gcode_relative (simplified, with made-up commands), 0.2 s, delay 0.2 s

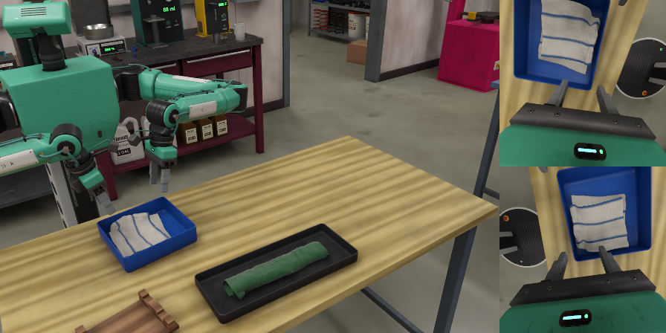R 568 -65 112, 4 25 -97, 100 0 4, 63. L 565 93 112, 5 -24 -97, -100 -2 -4, 57. Base. Camera 1592 -307 736, -72 51 -48, 60 80 -4

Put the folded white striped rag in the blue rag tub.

T1 G91 G1 X-9.7 Y-14.0 Z13.5 A0.1 B-1.0 C0.0 S79.7
T2 G91 G1 X-9.0 Y14.6 Z13.2 A-0.1 B-0.9 C0.0 S80.1
